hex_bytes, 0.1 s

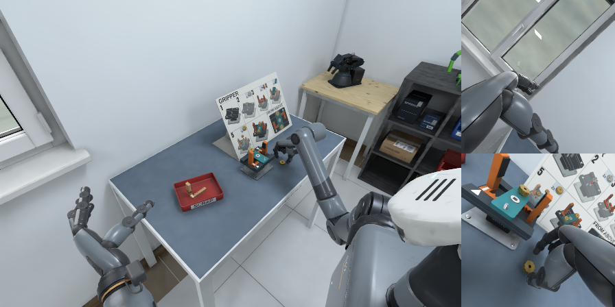R 232 746 836, 2 100 4, -66 -2 75, 22, tips 17 20 123, 26 73 125, 6 43 74, -13 40 67. L -219 379 300, 7 1 100, 99 14 -7, 96, tips 17 13 122, 29 -106 123, 6 -107 125, -18 -107 121. Camera 1582, 0 65 76, 100 0 0

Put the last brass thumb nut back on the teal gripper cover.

80080081C800800800C5E800800800800800800800800800800800800800800800800800800000800800800800800800800800800800800800
